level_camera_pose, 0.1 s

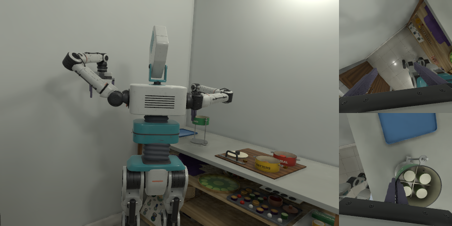R 211 335 1938, 0 100 0, 94 0 35, 3. L -455 164 1676, 0 100 0, 98 0 19, 128. Base. Camera 527, 1 15 99, 100 -6 0
R553584734500600500594500535003 L386541669500600500598500519128 B500500500

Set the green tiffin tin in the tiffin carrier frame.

R553588734501600500594499535000
